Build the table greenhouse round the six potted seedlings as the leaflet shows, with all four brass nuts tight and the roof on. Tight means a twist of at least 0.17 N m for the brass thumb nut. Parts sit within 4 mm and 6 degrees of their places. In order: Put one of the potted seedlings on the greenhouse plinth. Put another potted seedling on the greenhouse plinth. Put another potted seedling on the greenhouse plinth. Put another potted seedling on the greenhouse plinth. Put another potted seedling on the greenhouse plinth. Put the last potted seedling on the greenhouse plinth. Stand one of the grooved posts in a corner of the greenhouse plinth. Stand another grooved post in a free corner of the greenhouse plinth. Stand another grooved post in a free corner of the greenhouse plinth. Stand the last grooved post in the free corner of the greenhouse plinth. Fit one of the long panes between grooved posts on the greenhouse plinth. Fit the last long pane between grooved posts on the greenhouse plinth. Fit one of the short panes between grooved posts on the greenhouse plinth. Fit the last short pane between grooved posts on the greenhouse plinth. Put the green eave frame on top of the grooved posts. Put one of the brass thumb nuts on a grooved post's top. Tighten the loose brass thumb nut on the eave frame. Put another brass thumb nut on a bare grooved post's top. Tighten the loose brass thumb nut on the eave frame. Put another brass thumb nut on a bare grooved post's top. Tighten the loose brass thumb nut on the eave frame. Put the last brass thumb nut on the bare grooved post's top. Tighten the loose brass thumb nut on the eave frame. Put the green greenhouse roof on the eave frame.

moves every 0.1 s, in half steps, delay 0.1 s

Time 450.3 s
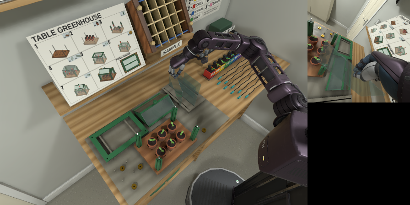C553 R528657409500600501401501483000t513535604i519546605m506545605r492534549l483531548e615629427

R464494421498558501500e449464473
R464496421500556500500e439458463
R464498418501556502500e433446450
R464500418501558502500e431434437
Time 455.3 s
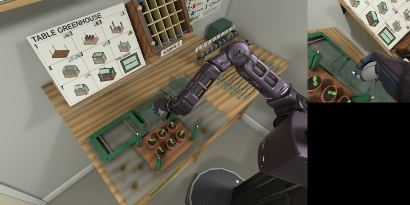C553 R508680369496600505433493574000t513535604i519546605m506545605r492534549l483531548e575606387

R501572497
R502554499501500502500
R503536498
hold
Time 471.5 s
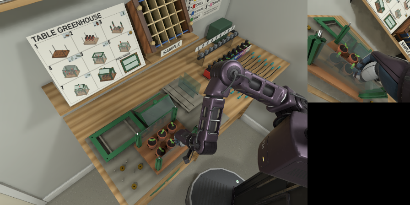C553 R532697341501600509441493580000t513533605i521543605m507544605r492534552l484530550e565611366

R502498499t501515494i497493497m498493496l500499501
Rt500505498i499498499m499498499l500500501
R502496499t500499500i500501500m500501500l500501500
Rt500497500i501503500m501503500l500501499
Rt500495500i501506500m501505500
Rt500492499i500509499m500509499r500500502l500501500
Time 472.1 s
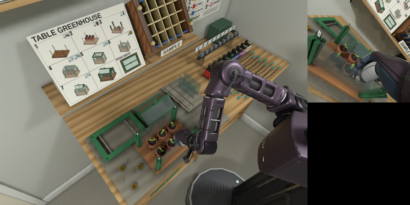C553 R532696341501600509441493580003t513531605i522546605m507547606r492534552l483530550e565611367

R501500497t500495500i499507500m499506500
Ri498504500m498503500l500502501
R501496497t500497500i499504500m498503500r500500502l500501500
R502472499t500498500l500501500
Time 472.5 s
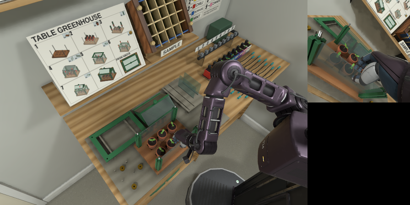C553 R532696341501600509441493580016t513525605i520553605m506553605r492534554l483531550e565611366

R502450503500498500500i500502500l500501500e521458508
R507448529499486498500r500500501e540436522
R514460560499472498500e551438553
R520474580498464497500e554462589
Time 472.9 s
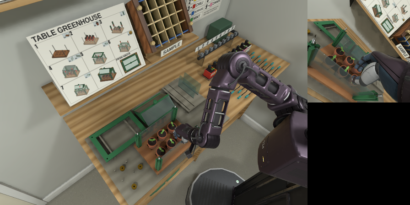C553 R533688345501600509436494576020t513523605i520556605m505556605r492534555l482532550e569604368

R520486587498460497500e556486614
R518494588498460497500e563498614
R518496588498458497500e573512622
R521496584498458497500e585534629
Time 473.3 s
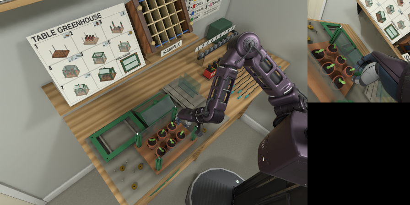C553 R537685362501600507417497556020t513523605i520556605m505556605r492534555l482532550e581599388

R521496584499460498500e596552631
R520498587497460499500e608564621
R520498587497460499500e615568602
R520500587498460497500e617570582
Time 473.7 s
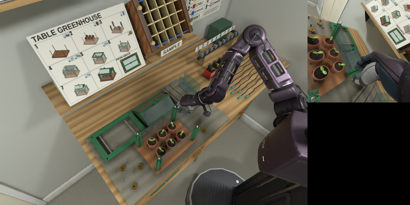C553 R541685380501600505405499531020t513523605i520556605m505556605r492534555l482532550e600608413

R519500585499460498500e612572564
R519500585499458498500e604568548
R517500586499458498500e590562533
R517500586499458498500e576560523
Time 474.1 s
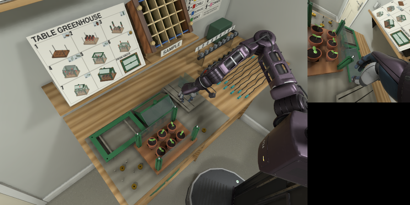C553 R545685397501600503400501503020t513523605i520556605m505556605r492534555l482532550e622622427

R518500588499458498500e562556515
R518502588499458498500e546546509
R518504588500458500500e527532504
R519508585500458500500e511522502
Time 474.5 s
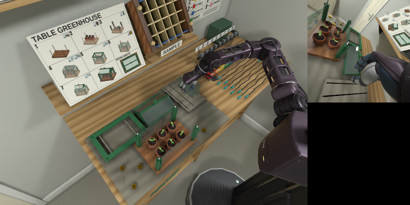C553 R549686415501600502403502475020t513523605i520556605m505556605r492534555l482532550e635633430

R519510585500458500500e498512501
R519514585499458498500
R517518582498460501500
R513526568498466501500
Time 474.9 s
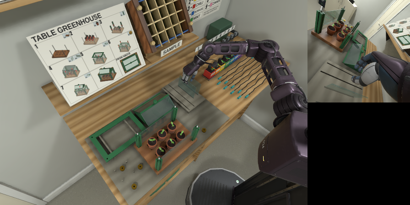C553 R553688433501600501414501449020t513523605i520556605m505556605r492534555l482532550e635636430

R511532550500474500500
R507528529502484499500
R502520511
R502510499
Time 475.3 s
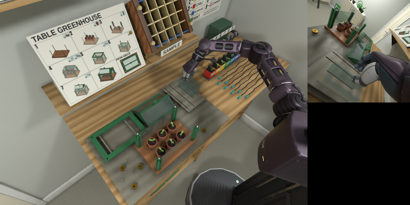C553 R555694442501600500423500436020t513523605i520556605m505556605r492534555l482532550e629639430

hold
hold
hold
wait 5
R498510497t500505500i500496500m500495500
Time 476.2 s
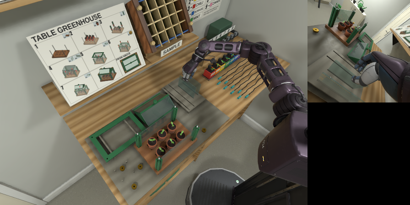C553 R555695442501600500423501436020t513523605i520556605m505556605r492534555l482532550e629639430

R498522497498498501500
R498528497t500505500i500495500m500495500
R501528497t500505500i500495500m500495500
R501524497t500505500i500495500m500495500
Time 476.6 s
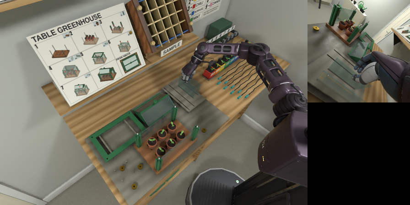C553 R554699442500600499424500435010t513528605i520551605m505551605r492534555l482532550e627640430

R501518497t500505500i499495500m500495500
R501508497t500505500i499495500m500495500
Rt500505500i500495500m500495500
Rt500504498i500499499m500498499
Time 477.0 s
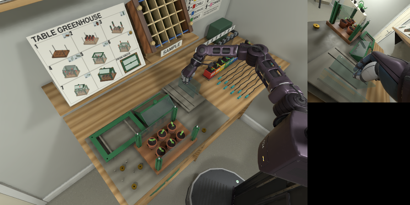C553 R554702442500600499424500435001t513532605i520546606m505545606r492534555l482532550e627642430

Rt501511495i499496498m499496497r500500498l500501498
Rt502518492i498494496m499494495l500500498
Rt502518492i498492496m499492495r500500497l501500498
Ri498492497l501500498
Rt502516493r500500498
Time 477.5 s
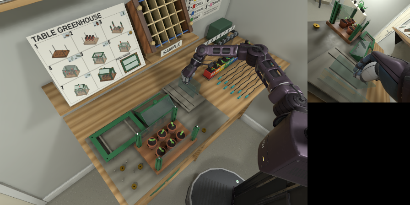C553 R554702442500600500424500435000t513534604i520545605m505545605r492534553l482533548e627642430

Rm500492496r500500498l500500498
Rr500500498l500500498
hold
Rr500500498l500500498
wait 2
Rr500501499l501500503
hold
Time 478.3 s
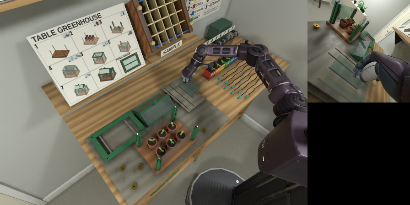C553 R554702442500600500424500435000t513534604i520545605m506545605r492534549l482533544e627642430

hold
Rl501499501
Rl501499501
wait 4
R501484497
R501464497e506482498
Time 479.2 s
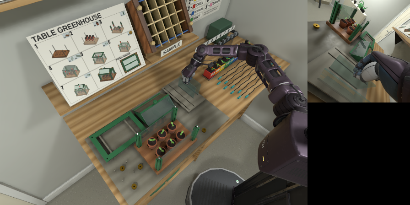C553 R554702442500600500424500435000t513534604i520545605m506545605r492535549l483532548e627642430

R501436497e507474500
R502414496e513470499
R501396497e512470497
R498386494e507466496
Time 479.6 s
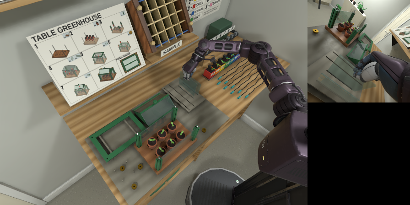C553 R554691442500600500424500435000t513535604i520545605m506545605r492535549l483532548e629638430

R492386479e495462496
R481394460
R467412433
R457434414
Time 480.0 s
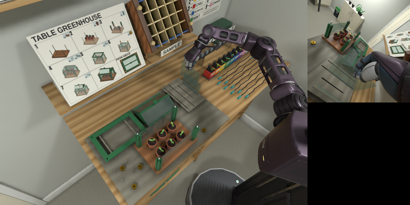C553 R553669439500600500424500435000t513535604i520545605m506545605r492535549l483532548e629630429

R448456400
R447468394e466470488
R446478392e461466484
R446482390
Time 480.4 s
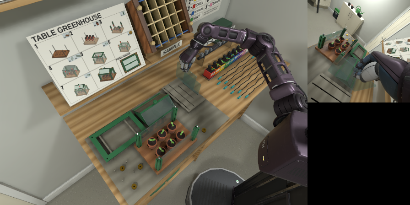C553 R544660423501600500424500435000t513535604i520545605m506545605r492535549l483532548e623625428

R444488391
R443490389
R444496391e440472469
R446498390
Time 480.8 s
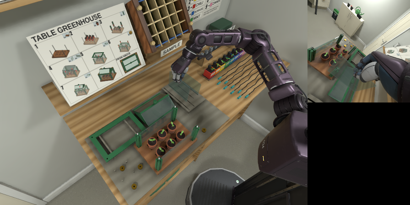C553 R531656399501600500424501435000t513535604i520545605m506545605r492535549l483532548e612619423

R446498390
R446498390
R444500391e431478447
R444500391e430478438
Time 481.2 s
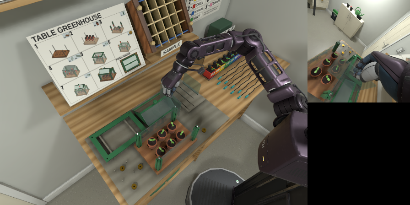C553 R520656378501600500424501435000t513535604i520545605m506545605r492535549l483532548e598614415

R446500390e431482433
R446502390e432490427
R446502390e433494422
R447504394e437500419
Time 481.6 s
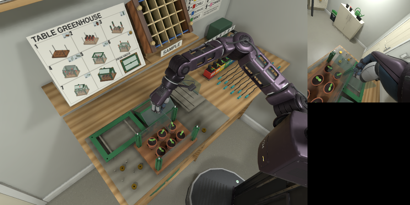C553 R508656356501600500424500435000t513535604i520545605m506545605r492535549l483532548e584610402

R455506408e447502425
R464508426
R478508455
R490506478
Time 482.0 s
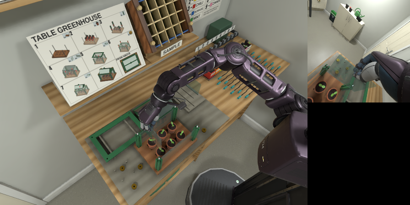C553 R498658338501600500424501435000t513535604i520545605m506545605r492535549l483532548e573611387

R497504492
hold
hold
hold
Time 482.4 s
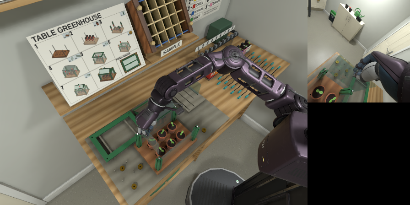C553 R497659335500600500424500435000t513535604i520545605m506545605r492535549l483532548e571612384

R502508499498498501500
R501518502494498502500
R500528504488498500500
R500532504488498500500
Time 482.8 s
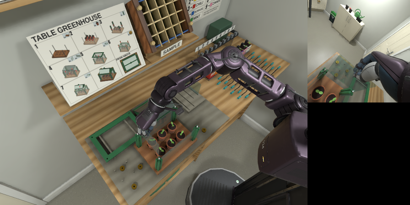C553 R497661335500600498425499434000t513535604i520545605m506545605r492535549l483532548e571613385

R501526502491498501500
R502516499496498500500
hold
hold
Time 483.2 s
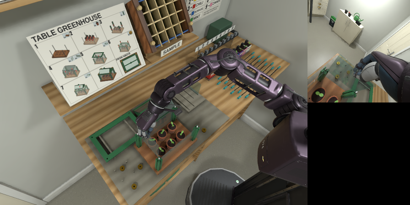C553 R496666336500600492425494434000t513535604i520545605m506545605r492535549l483532548e570618389

hold
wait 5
R503500498
hold
hold
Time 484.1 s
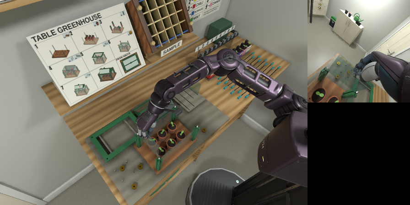C553 R497667336500600491426494433000t513535604i520545605m506545605r492535549l483532548e570619389

hold
R501500497498500501500
R501500497497500499500
R503504498497500499500
R503506498
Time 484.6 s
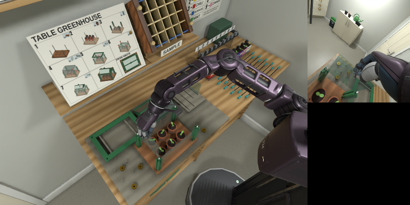C553 R497667336500600490426493434000t513535604i520545605m506545605r492535549l483532548e570619389

R502508499
R498508501
R500508500501500502500
R502508496502500503500
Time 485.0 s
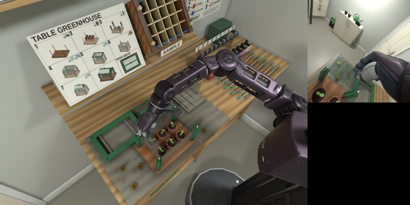C553 R496669337500599490426493434000t513535604i520545605m506545605r492535549l483532548e570620390

R505508492505500504500
R506508491505500504500
R506508491504500502500
hold
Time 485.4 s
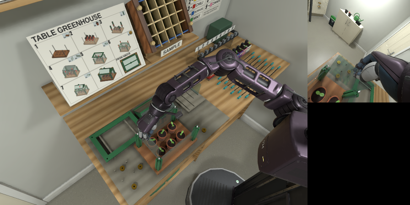C553 R497671336497600492426493433000t513535604i520545605m506545605r492535549l483532548e570620390

hold
hold
hold
R502518496
R502542496e494514499
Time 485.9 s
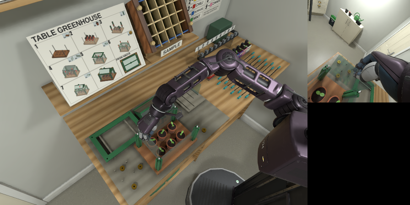C553 R497671336497600493426493433000t513535604i520545605m506545605r492535549l483532548e570620390

R501566497501500502500e492524498
R502576499e491532501
R502582499e488542500
R502574499e489538498
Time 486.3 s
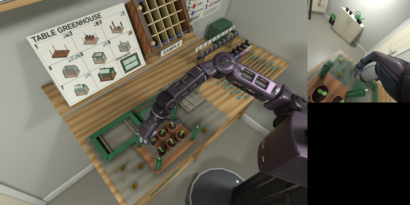C553 R497683336497600493426493433000t513535604i520545605m506545605r492535549l483532548e569624390

R501556497
R502534496
R502516496
hold
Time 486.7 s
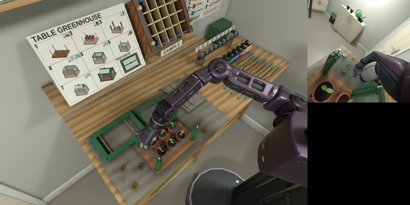C553 R497694336497600493426493433000t513535604i520545605m506545605r492535549l483532548e567630389

hold
hold
R502500499
R502504499
R502508499
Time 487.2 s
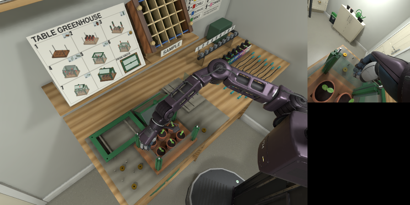C553 R497695336496600493426493433000t513535604i520545605m506545605r492535549l483532548e567631389

R501510497
R501508497
hold
hold
R501500497t501508497i499496498m499496498l500499501
